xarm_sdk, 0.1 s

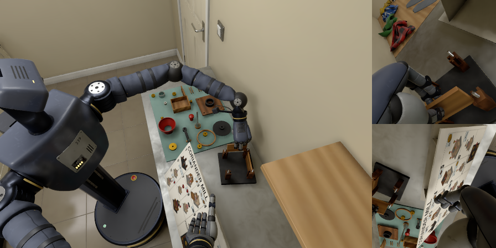R 623 8 374, -24 94 -24, 1 -25 -97, 96, tips 15 -12 123, 21 106 124, 4 106 125, -13 107 122, -28 104 102. L 625 377 145, 9 1 -100, -43 90 -3, 2, tips 15 -38 124, 23 -55 125, 6 -55 125, -10 -43 56, -22 -41 51. Base. Camera 660 -136 1019, -29 50 -82, 91 41 -7
right.set_servo_cartesian([623.4, 8.1, 374.4, -103.9, 3.1, 13.8])
right.set_gripper_position(850)
right.move_thumb(15.0, -12.0, 123.1)
right.move_index(21.1, 105.7, 124.2)
right.move_middle(3.9, 106.3, 125.3)
right.move_ring(-12.5, 106.7, 121.6)
right.move_little(-28.2, 104.4, 102.2)
left.set_servo_cartesian([625.4, 377.1, 144.6, -178.4, 4.8, -154.4])
left.set_gripper_position(14)
left.move_thumb(14.7, -38.1, 124.2)
left.move_index(23.0, -54.6, 125.3)
left.move_middle(5.8, -54.9, 125.1)
left.move_ring(-9.9, -43.3, 55.7)
left.move_little(-21.8, -41.5, 51.3)
base.move(0.0, 0.0, 0.0)

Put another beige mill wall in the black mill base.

right.set_servo_cartesian([623.3, 8.1, 374.5, -103.9, 3.1, 13.8])
right.move_thumb(14.9, -12.0, 123.1)
right.move_ring(-12.6, 106.7, 121.6)
left.set_servo_cartesian([626.5, 377.4, 141.3, -178.3, 3.0, -154.4])
left.set_gripper_position(0)
left.move_thumb(17.0, -57.3, 116.4)
left.move_index(21.0, -43.8, 120.7)
left.move_middle(5.9, -45.3, 120.3)
left.move_ring(-10.1, -43.6, 55.4)
left.move_little(-21.1, -40.6, 52.0)
